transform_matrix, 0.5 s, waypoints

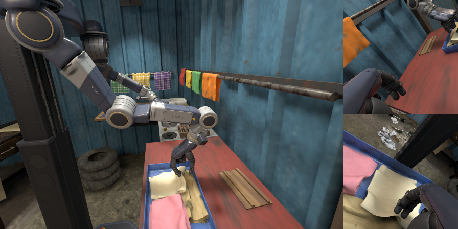R 448 -137 881, 13 -4 -99, -97 20 -14, 29, tips 15 25 124, 24 69 125, 6 69 126, -10 40 66, -21 39 59. L 403 316 972, 27 -26 -93, -66 65 -38, 45, tips 15 -17 124, 24 -77 125, 6 -77 125, -10 -40 66, -21 -39 60. Base. Camera 359 -689 1290, 8 95 -29, 99 -10 -5
right matrix: -0.205 -0.970 0.134 0.448 -0.979 0.201 -0.039 -0.137 0.011 -0.139 -0.990 0.881; gripper: 0.029; thumb: 0.015 0.025 0.124; index: 0.024 0.069 0.125; middle: 0.006 0.069 0.126; ring: -0.010 0.040 0.066; little: -0.021 0.039 0.059
left matrix: -0.701 -0.662 0.265 0.403 -0.713 0.649 -0.265 0.316 0.003 -0.375 -0.927 0.972; gripper: 0.045; thumb: 0.015 -0.017 0.124; index: 0.024 -0.077 0.125; middle: 0.006 -0.077 0.125; ring: -0.010 -0.040 0.066; little: -0.021 -0.039 0.060
base: 0.000 0.000 0.000

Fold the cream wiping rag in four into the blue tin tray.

right matrix: -0.353 -0.921 0.161 0.461 -0.935 0.347 -0.068 -0.136 0.007 -0.175 -0.985 0.919; gripper: 0.042; thumb: 0.015 0.018 0.124; index: 0.024 0.075 0.125; middle: 0.006 0.076 0.126
left matrix: -0.701 -0.662 0.266 0.403 -0.713 0.649 -0.265 0.316 0.003 -0.375 -0.927 0.972; index: 0.023 -0.076 0.125; ring: -0.010 -0.040 0.065
